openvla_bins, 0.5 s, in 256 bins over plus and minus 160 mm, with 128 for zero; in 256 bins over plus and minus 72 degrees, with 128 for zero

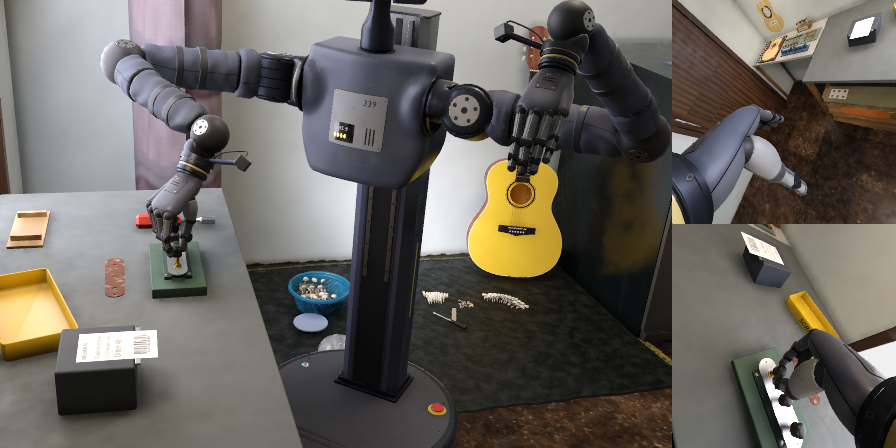R -298 45 1510, -6 91 40, -59 29 -75, 7, tips 15 32 124, 16 63 125, 7 44 65, -10 42 58, -21 41 53. L 301 -109 1280, -6 91 40, 45 -33 83, 96, tips 15 12 123, 21 -106 124, 4 -106 125, -13 -107 122, -28 -104 102. Camera 740, 6 -91 -40

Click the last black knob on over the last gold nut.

129 132 130 128 128 128 0 128 128 128 128 128 128 128 128 128 128 128 128 128 128 128 128 128 128 128 128 128 255 128 128 128 128 128 128 128 128 128 128 128 128 128 128 128
